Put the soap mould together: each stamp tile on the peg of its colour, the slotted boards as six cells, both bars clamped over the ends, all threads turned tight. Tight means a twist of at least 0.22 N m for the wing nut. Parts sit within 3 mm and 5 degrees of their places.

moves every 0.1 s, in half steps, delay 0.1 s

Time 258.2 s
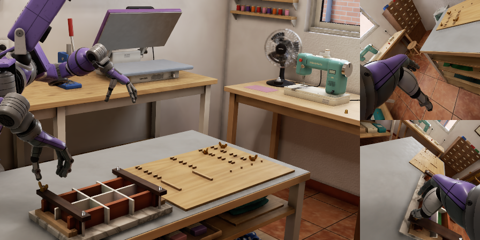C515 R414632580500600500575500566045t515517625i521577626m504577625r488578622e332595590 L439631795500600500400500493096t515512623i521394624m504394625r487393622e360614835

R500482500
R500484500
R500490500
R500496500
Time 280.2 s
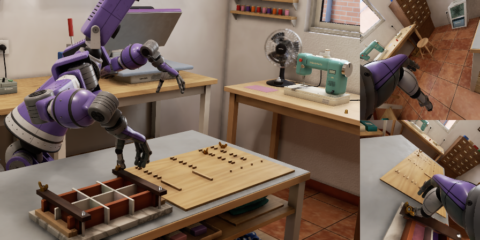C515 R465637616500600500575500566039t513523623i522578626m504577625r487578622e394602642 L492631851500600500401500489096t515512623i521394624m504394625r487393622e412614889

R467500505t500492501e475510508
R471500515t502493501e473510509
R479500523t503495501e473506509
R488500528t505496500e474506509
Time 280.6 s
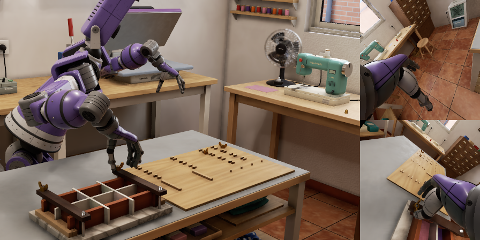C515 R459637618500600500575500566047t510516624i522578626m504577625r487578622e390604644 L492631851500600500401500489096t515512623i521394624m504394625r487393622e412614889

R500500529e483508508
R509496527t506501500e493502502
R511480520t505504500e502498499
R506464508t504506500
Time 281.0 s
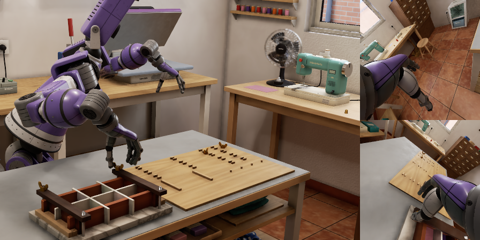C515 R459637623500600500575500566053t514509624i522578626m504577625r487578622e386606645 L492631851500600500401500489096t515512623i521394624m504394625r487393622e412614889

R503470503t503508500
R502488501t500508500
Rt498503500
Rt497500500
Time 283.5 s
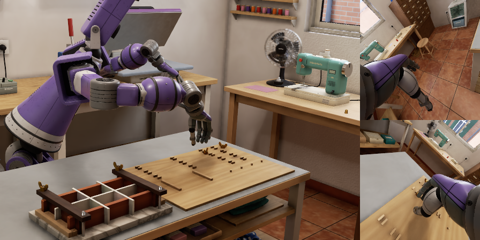C515 R522642699499600500550501587028t515525624i521568625m504568625r488569622e446590648 L492631851500600500401500489096t515512623i521394624m504394625r487393622e412614889

R584518599501488498500e602498574
R581516596501488498500e592504580
R572514583499490498500e578508578
R552510560499492498500e552504560
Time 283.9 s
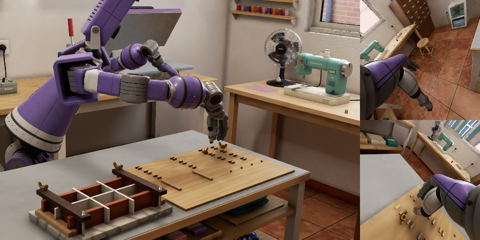C515 R539646720499600500542500591028t515525624i521568625m504568625r488569622e467588663 L492631851500600500401500489096t515512623i521394624m504394625r487393622e412614889

R535506539
R518502518501498498500
hold
hold
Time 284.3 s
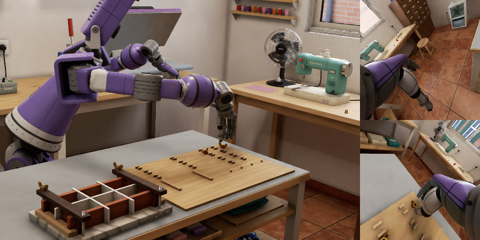C515 R547648729499600500538501592028t515525624i521568625m504568625r488569622e476589673 L492631851500600500401500489096t515512623i521394624m504394625r487393622e412614889

hold
hold
R500510500
R500522500
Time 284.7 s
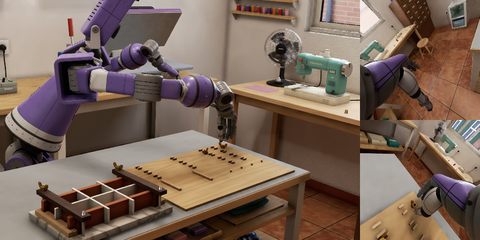C515 R547648729500600500538500593028t515525624i521568625m504568625r488569622e476589673 L492631851500600500401500489096t515512623i521394624m504394625r487393622e412614889

R500530500500502500500
R500530500
R500526500
R500522500
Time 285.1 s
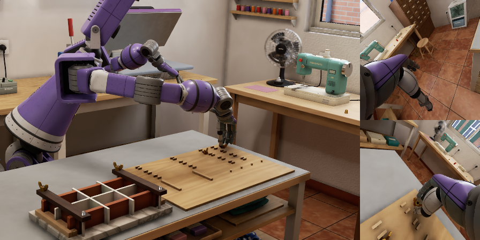C515 R547654729500600500539500592028t515525624i521568625m504568625r488569622e476592673 L492631851500600500401500489096t515512623i521394624m504394625r487393622e412614889

R500512500
hold
hold
Rt500504500i500495500m500495500r500495500
hold
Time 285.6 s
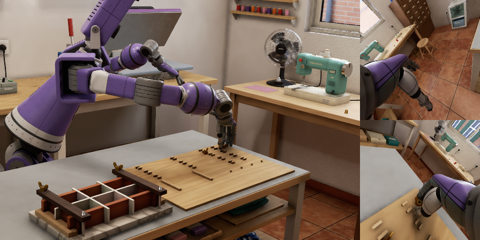C515 R547655729500600500539500592028t515525624i521568625m504568625r488569622e476593673 L492631851500600500401500489096t515512623i521394624m504394625r487393622e412614889

Ri500495500m500495500r500494500
Rt500503500i500494500m500495500r500494500
Rt500503500m500495500r500495500
Ri500494500m500495500r500494500
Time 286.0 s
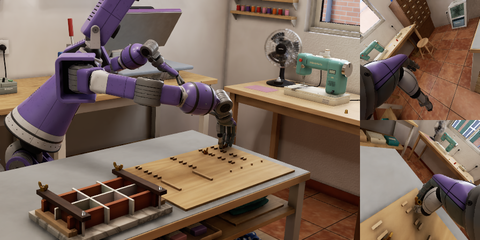C515 R547655730500600500539500592019t515529624i521564626m504562625r488562622e476593673 L492631851500600500401500489096t515512623i521394624m504394625r487393622e412614889

Rt500503501i500493500m500495500r500494500
Rt499503500i500493499m500495500r500494500
Rt499504500i500492499m500495500r500494500
Rt500502500i500496499m500499500r500495500
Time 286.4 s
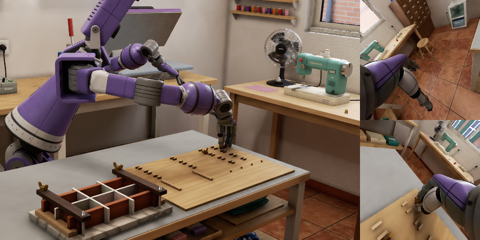C515 R547655730500600500539500592010t515532625i521558626m504556626r488555622e476593673 L492631851500600500401500489096t515512623i521394624m504394625r487393622e412614889

Rt501507498i500495498m500499499
Rt501512496i499494497m500498498
Rt501514496i499492497m500497498
Rt501512496
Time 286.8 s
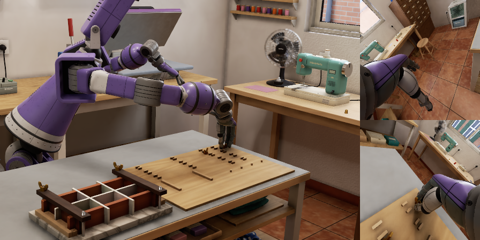C515 R547655729500600500539500592008t515533624i521556626m504556625r488550622e476593673 L492631851500600500401500489096t515512623i521394624m504394625r487393622e412614889

hold
hold
R501492498
R501478498
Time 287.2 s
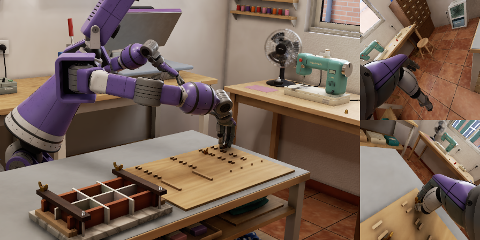C515 R547655729500600500539500592007t515534624i521556626m504556625r488550622e476593673 L492631851500600500401500489096t515512623i521394624m504394625r487393622e412614889

R500460500
R499452502
R500458500e500478500
R500470500e498480499
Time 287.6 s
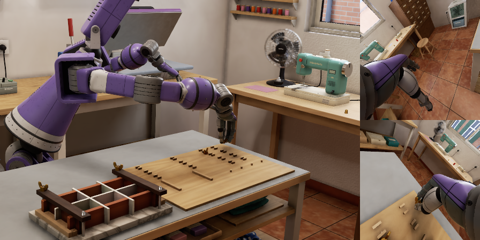C515 R547649729500600500539500592007t515534624i521557626m504556625r488550622e475591673 L492631851500600500401500489096t515512623i521394624m504394625r487393622e412614889

R500484500
hold
hold
hold
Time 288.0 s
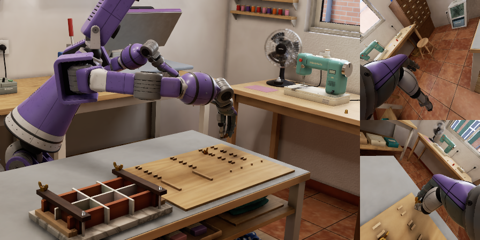C515 R547645729500600500539500592007t515534624i521557626m504556625r488550622e475588673 L492631851500600500401500489096t515512623i521394624m504394625r487393622e412614889

B499499500
B494495496
B485488490
B475480484
B467474480
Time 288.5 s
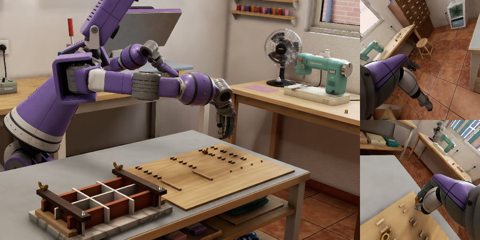C515 R544645726499600499540501592007t515534624i521557626m504556625r488550622e472588669 L492631848500600500400500490096t515512623i521394624m504394625r487393622e411614886

B463470477
B463471477
B467474479
B475481484
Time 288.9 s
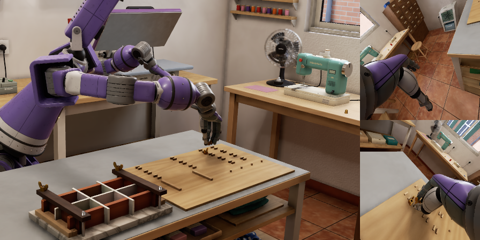C515 R528645702500600500546500589007t515534624i521557626m504556625r488550622e453588651 L483631828500600500400500496096t515512623i521394624m504394625r487393622e406614871

B486489491
hold
hold
hold
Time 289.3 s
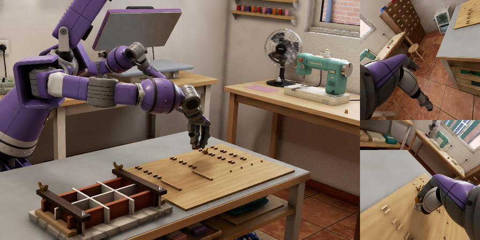C515 R519644692500600500548500588007t515534624i521557626m504556625r488550622e442588643 L478630819500600500400500499096t515512623i521394624m504394625r487393622e402614865

hold
R499498498
hold
hold
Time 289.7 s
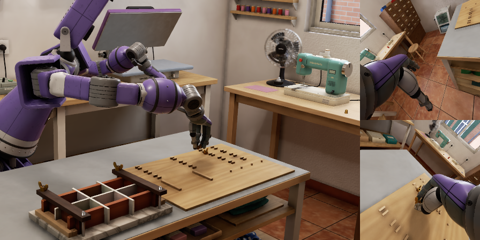C515 R520645692500600500548500588007t515534624i521557626m504556625r488550622e443588644 L478631819500600500400500499096t515512623i521394624m504394625r487393622e403614865

hold
hold
R496498484500506500500
R489496464500512500500
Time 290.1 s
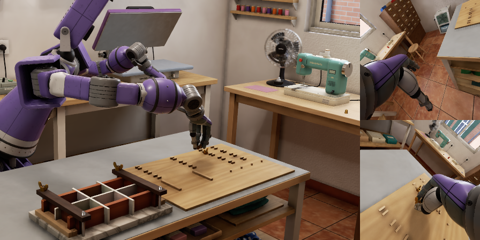C515 R520645692500600500548500588007t515534624i521557626m504556625r488550622e443588644 L478631819500600500400500499096t515512623i521394624m504394625r487393622e403614865

R483490435500520500500
R476488414500528500500
R472484394500536500500e435488444
R468486385500538500500e427492448
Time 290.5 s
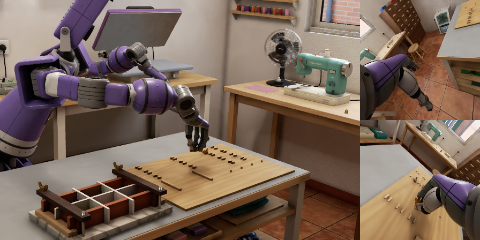C515 R516643678500600500562500578007t515534624i521557626m504556625r488550622e435587636 L478631819500600500400500499096t515512623i521394624m504394625r487393622e403614865

R469484381500540500500t501511497i499491497m501496498e428496455
R467484381500540500500e432502460
R469482381500540500500e435502467
R467484381499540502500e439506472
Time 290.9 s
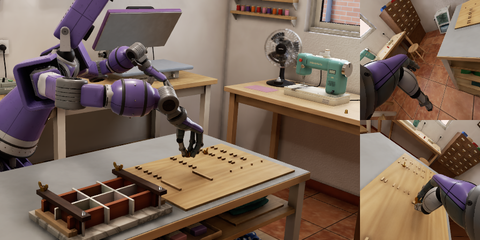C515 R510639653500600500582500557008t515534624i521556626m504556625r488550622e420586626 L478631819500600500400500499096t515512623i521394624m504394625r487393622e403614865

R467484381499540502500e444506478
R469484381500538500500e449506483
R469484381500540500500e454506485
R468484379498540499500e462508489
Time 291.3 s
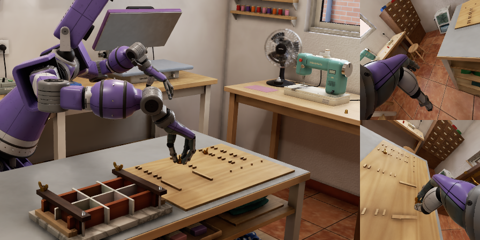C515 R503636628500600501595500532008t515534624i521556626m504556625r488550622e409588621 L478631819500600500400500499096t515512623i521394624m504394625r487393622e403614865

R467484381498540499500e469506491
R469484381500540500500e477504493
R469484383500540500500
R467486381498540501500
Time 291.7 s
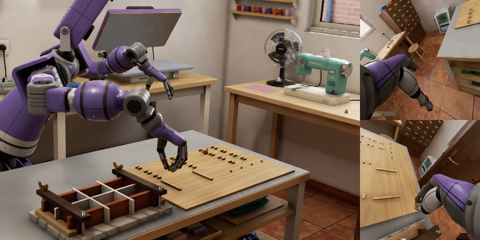C515 R497632603500600501600500503008t515534624i521556626m504556625r488550622e402589619 L478631819500600500400500499096t515512623i521394624m504394625r487393622e403614865

R472490394498536501500
R478496415499528502500
R487508449500518500500
R494518476498508499500
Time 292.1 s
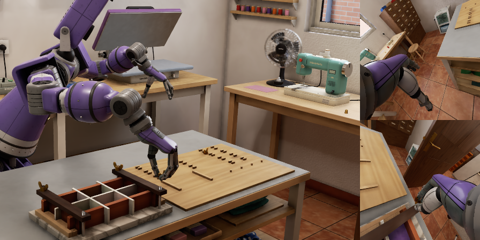C515 R491631583500600501598501480008t515534624i521556626m504556625r488550622e402589619 L478631819500600500400500499096t515512623i521394624m504394625r487393622e403614865

R498516493
hold
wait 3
R502500501
R501498502
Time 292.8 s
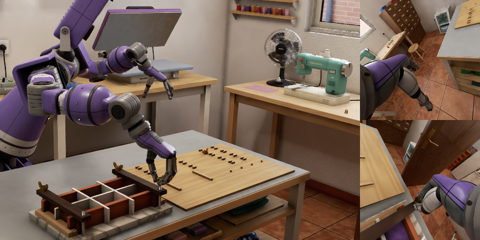C515 R491633581500600500598500478008t515534624i521556626m504556625r488550622e402589619 L478631819500600500400500499096t515512623i521394624m504394625r487393622e403614865

hold
hold
hold
R501504498
R499508498
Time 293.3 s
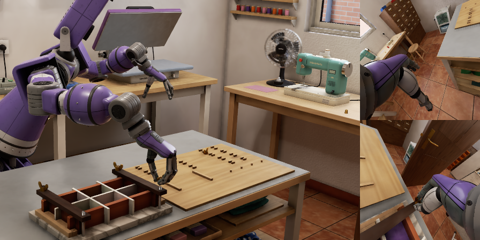C515 R491633582500600500598500478008t515534624i521556626m504556625r488550622e402589619 L478631819500600500400500499096t515512623i521394624m504394625r487393622e403614865

R498510499
R498510499
R500510500
R500510500
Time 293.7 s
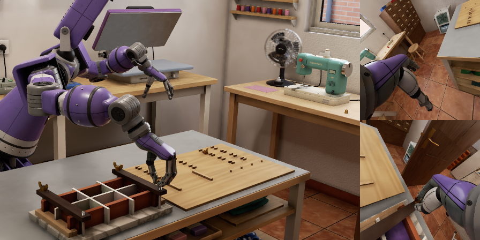C515 R491635581500600500598500478008t515534624i521556626m504556625r488550622e402590619 L478631819500600500400500499096t515512623i521394624m504394625r487393622e403614865

R500508500
hold
R500502500
hold
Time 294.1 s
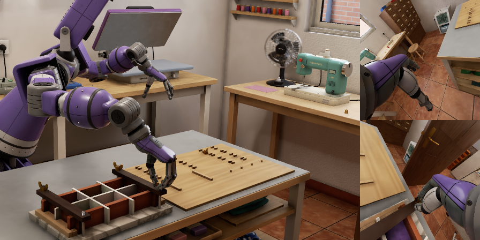C515 R491637581500600500598500478008t515534624i521557626m504556625r488550622e402590619 L478631819500600500400500499096t515512623i521394624m504394625r487393622e403614865

hold
R500500500500530500500
R500500500500558500500t502511497m500496498
R500500500500572500500
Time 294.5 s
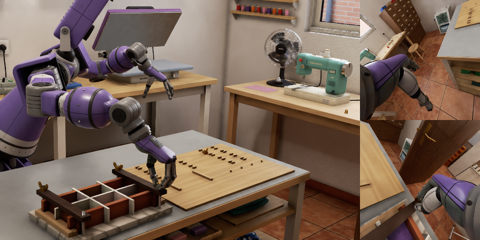C515 R491637581500600500594500465008t515534624i521556626m504556625r488550622e401590619 L478631819500600500400500499096t515512623i521394624m504394625r487393622e403614865

R501500498500572500500
R501500498500574500500e517488505 Le500502500
R501500498500576500500
R499500498500576500500
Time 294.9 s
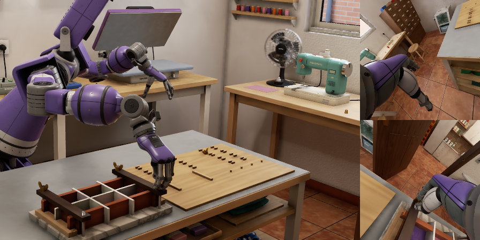C515 R491637581500600500565500424007t516534624i521556626m504557625r488550622e401590619 L478631819500600500400500499096t515512623i521394624m504394625r487393622e403614865

R498500499500570500500
R498500499500544500500t502509498i500494498r500499499
R498500499500516500500t501510497i500493497m500494497
hold
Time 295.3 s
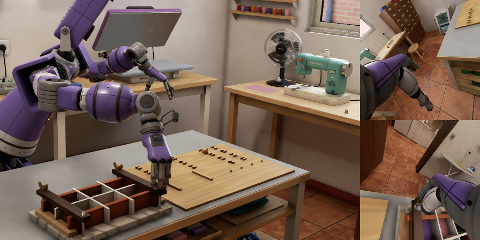C515 R491637581500600500530500405007t516534624i521555626m504557625r488550622e409587621 L478631819500600500400500499096t515512623i521394624m504394625r487393622e403614865

hold
R500500500499500502500t501508498i499495499m501496499
Rt500503500i500498500m500499500
Rt500499500i500501500m500501500r500501500
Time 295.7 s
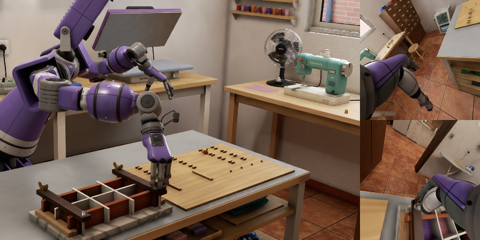C515 R491637581500600500530500404007t516534624i521555626m504557625r487550621e409587621 L478631819500600500400500499096t515512623i521394624m504394625r487393622e403614865

R498498499t500499500r500502500
R499498498t500498499i500502499m500502499r500503500
R501496496t500498500i500502500m500503500r500503500
R502498494t500495500i500507500m500507500r500507500
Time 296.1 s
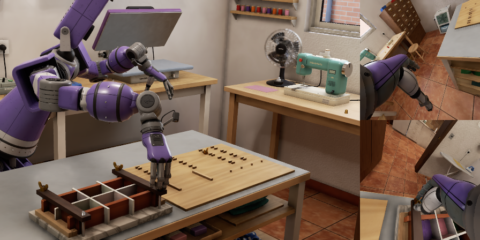C515 R491636580500600500530500404012t517531625i522557625m504558625r487552621e410587621 L478631819500600500400500499096t515512623i521394624m504394625r487393622e403614865

R503498497t499489499i500512500m500511500r500513500
Rt499485499i499514500m500513500r500517500
Rt499491499
R501500498t499498500r500509500
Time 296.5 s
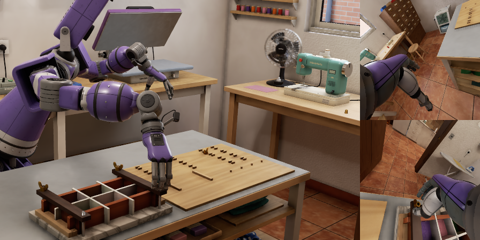C515 R491636580500600500530500405037t516519624i521571626m504571625r487567621e410587622 L478631819500600500400500499096t515512623i521394624m504394625r487393622e403614865

Rt500503501
R500500500
R502500501r500501500
R511500497
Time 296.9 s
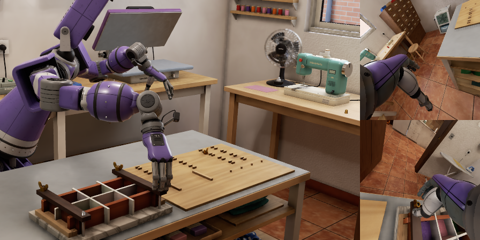C515 R492636580500600500530500405039t515520625i521573626m504574625r487573621e410587622 L478631819500600500400500499096t515512623i521394624m504394625r487393622e403614865

R521502493
R526502489
R523502484
R517500478
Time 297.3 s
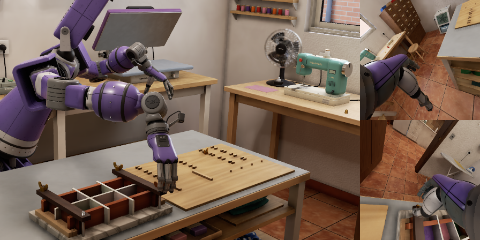C515 R496636578500600500530500405038t515520625i521574626m504574625r487574621e415586623 L478631819500600500400500499096t515512623i521394624m504394625r487393622e403614865

R508500471
R500500469
R490502470t500504499e501496502
R482500476t499505499
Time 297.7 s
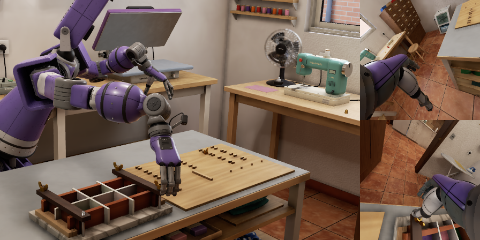C515 R497636573499600500530500405042t516517625i521574626m504574625r487574621e420587626 L478631819500600500400500499096t515512623i521394624m504394625r487393622e403614865

R474500482t499506499
R469502491t498506499
R467502499t496504499
R468500510
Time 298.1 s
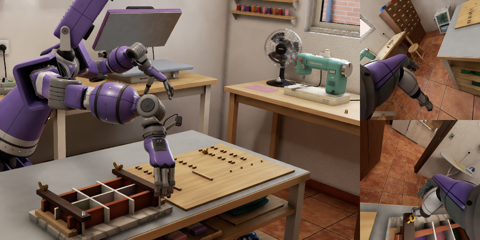C515 R493636570500600500530500405037t519522624i521574626m504574625r487574621e416586624 L478631819500600500400500499096t515512623i521394624m504394625r487393622e402614865

R472502517500500500500t493500499
R482502526
R493502531t496495501
R506500531t498494501
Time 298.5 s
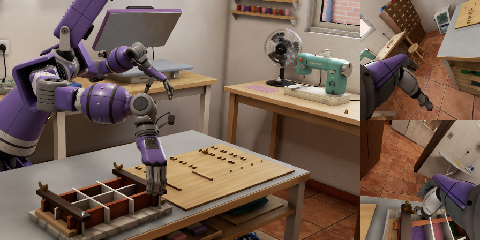C515 R488636574500600500529500404033t513526623i521574626m504574625r487574621e408587621 L478631819500600500400500499096t515512623i521394624m504394625r487393622e403614865

R515500527t500493501
R525500522t502494501
R529500514t503495501
R531500502t505496501
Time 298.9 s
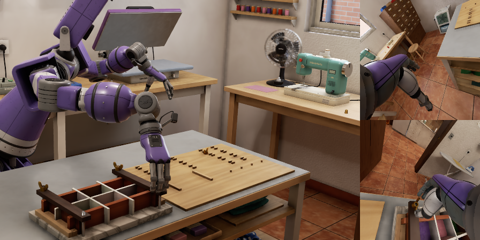C515 R491636579500600500530500405039t510520624i521574626m504574625r487574621e409587621 L478631819500600500400500499096t515512623i521394624m504394625r487393622e402614865

R531500494t506498501
R525500484t506500501
R519500476t506502500
R509500469t505504500
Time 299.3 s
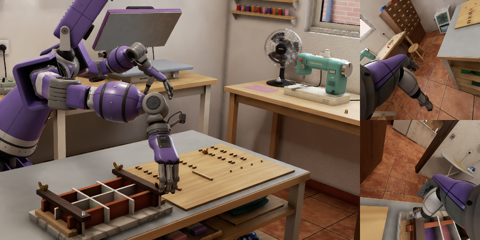C515 R496637577500600500530500405044t514515625i521574626m504574625r487574621e416586624 L478631819500600500400500499096t515512623i521394624m504394625r487393622e402614865

R500500469t504506500
R490500470t502507499
R482502476t500508499
R473502484t498508499
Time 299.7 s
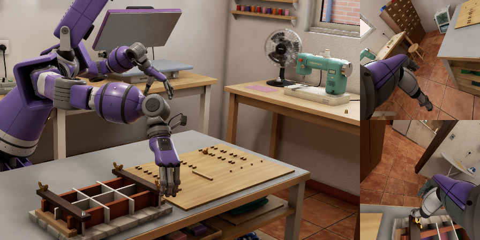C515 R496636571500600500530500405042t519517625i521574626m504574625r487574621e419587626 L478631819500600500400500499096t515512623i521394624m504394625r487393622e402614865

R469500491
R467500499t495505499
R469502508
R474502518t493501500
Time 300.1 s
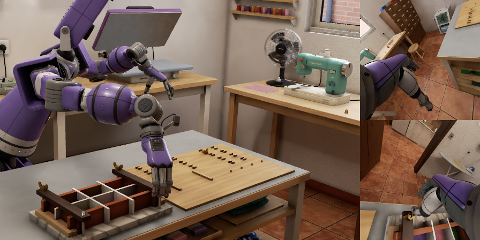C515 R491636571500600500530500404034t520525624i521574626m504574625r487574621e414587623 L478631819500600500400500499096t515512623i521394624m504394625r487393622e402614865

R480502526t493497500
R493502531t494494501
R503502532t496493501e494494498 Le502500501
R517500530t499492501
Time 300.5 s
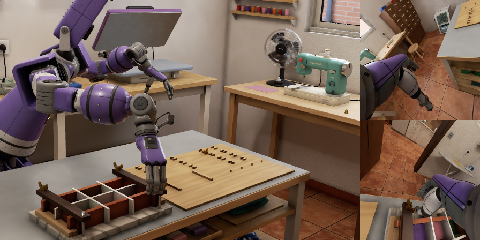C515 R488637575500600500529500404033t512526623i521574626m504574625r487574621e408588621 L478631819500600500400500499096t515512623i521394624m504394625r487393622e402614865

R523498521t501493501
R530500513t503495501
R531500502t505496501
R531500494t506498500
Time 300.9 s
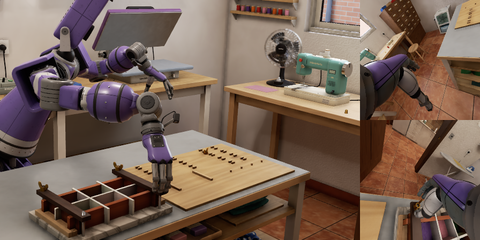C515 R492637579500600500530500405040t510519624i521574626m504574625r487574621e411587622 L478631819500600500400500499096t515512623i521394624m504394625r487393622e403614865

R527500485t507500500
R517500476t506502500
R510500472t505504500
R499500468t503506500
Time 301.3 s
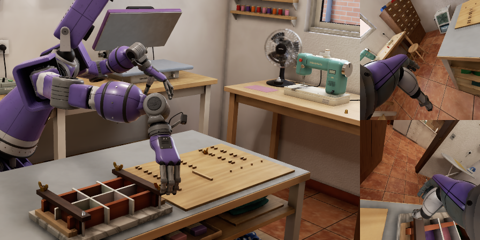C515 R497637576500600500530500405044t515515625i521574626m504574625r487574621e418586625 L478631819500600500400500499096t515512623i521394624m504394625r487393622e403614865

R490502470t502507499
R482502476t501508499
R474502482t499508499
R469500491t497507499
